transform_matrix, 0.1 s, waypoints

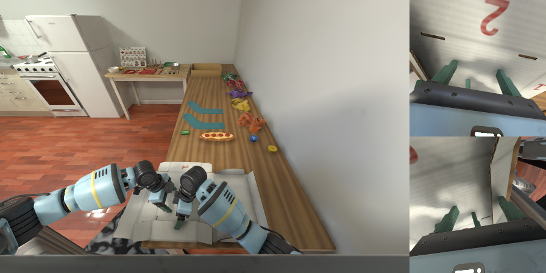R 326 102 34, -19 32 -93, -98 0 20, 91. L 394 150 17, -1 -30 -95, 100 -5 0, 89. Base. Head 0 41. Camera 111 -1 638, 75 0 -66, 0 -100 0
right matrix: -0.063 -0.980 -0.187 0.326 -0.948 0.000 0.318 0.102 -0.312 0.197 -0.929 0.034; gripper: 0.091
left matrix: 0.048 0.999 -0.013 0.394 0.952 -0.050 -0.301 0.150 -0.301 0.002 -0.954 0.017; gripper: 0.089
base: 0.000 0.000 0.000
head: -0.001 0.720

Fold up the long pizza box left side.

right matrix: -0.054 -0.987 -0.154 0.330 -0.950 0.003 0.313 0.100 -0.309 0.163 -0.937 0.019; gripper: 0.090
left matrix: 0.051 0.999 -0.006 0.401 0.954 -0.051 -0.296 0.150 -0.296 0.010 -0.955 0.023; gripper: 0.090
base: 0.000 0.000 -0.001
head: -0.002 0.722
